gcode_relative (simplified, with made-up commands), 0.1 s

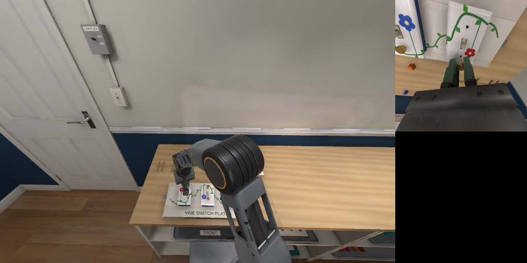R 416 236 96, 0 0 -100, -35 94 0, 14. Base. Camera 27 167 730, 80 0 -60, 1 -100 0

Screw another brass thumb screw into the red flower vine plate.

G91 G1 X0.8 Y0.4 Z-4.3 A0.0 B0.0 C0.0 S0.0
